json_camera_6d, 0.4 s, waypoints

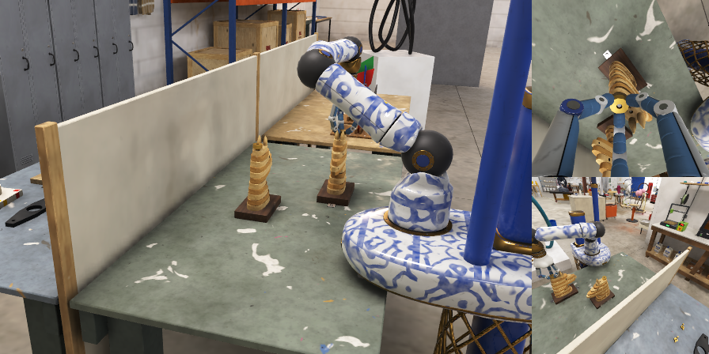R 246 -153 1596, -3 94 34, 9 34 -94, 21, tips 0 -19 146, 14 9 146, -18 8 147. Base. Camera 627, 3 -94 -35
{"arm": {"position": [0.246, -0.153, 1.596], "rotation": [0.996, 0.001, 0.092, 0.086, 0.343, -0.935], "gripper": 0.021, "thumb": [0.000, -0.019, 0.146], "index": [0.014, 0.009, 0.146], "middle": [-0.018, 0.008, 0.147]}, "base": [0.000, 0.000, 0.000]}

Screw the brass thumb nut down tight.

{"arm": {"position": [0.248, -0.153, 1.598], "rotation": [0.996, 0.000, 0.093, 0.088, 0.343, -0.935], "gripper": 0.024, "thumb": [0.000, -0.020, 0.146], "index": [0.016, 0.009, 0.146], "middle": [-0.019, 0.009, 0.147]}, "base": [0.001, 0.000, 0.000]}
